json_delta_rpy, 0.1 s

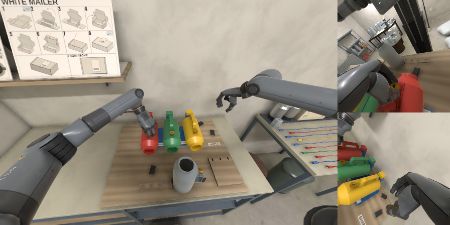R 591 -345 335, 0 0 -100, 91 42 0, 32, tips 17 23 124, 26 71 124, 6 71 125, -13 40 67. L 558 76 195, 0 -1 -100, 72 69 0, 16, tips 17 -30 123, 25 -62 124, 6 -63 125, -13 -40 60. Base. Head -5 41. Camera 135 -7 722, 75 -6 -66, -9 -100 0

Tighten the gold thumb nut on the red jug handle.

{"left": {"rotation": {"roll": 0.1, "pitch": 0.0, "yaw": -2.4}, "grip": 0.01, "thumb": {"thumb_x": -0.2, "thumb_y": 4.1, "thumb_z": 2.5}, "index": {"index_x": 0.0, "index_y": -2.4, "index_z": 1.0}, "middle": {"middle_x": 0.0, "middle_y": -2.1, "middle_z": 1.5}, "ring": {"ring_x": 0.0, "ring_y": -0.5, "ring_z": -1.0}}}
